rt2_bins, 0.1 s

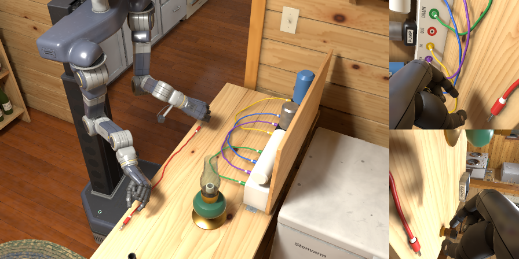R 352 -490 70, -1 -78 -63, 100 -2 0, 12, tips 15 28 124, 15 66 125, 6 44 74, -10 41 66, -21 39 59. L 431 19 72, 19 59 -78, -96 27 -2, 12, tips 15 -28 124, 15 -66 126, 6 -44 74, -9 -40 66, -21 -39 59. Base. Camera 841 -1230 1235, -25 69 -68, 94 33 -1

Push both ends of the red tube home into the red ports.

0 123 124 124 129 128 123 223 128 128 128 128 128 128 128 128 128 128 128 128 128 128 128 124 127 124 127 130 135 224 128 128 128 128 128 128 128 128 128 128 128 128 128 128 128 128 128 128
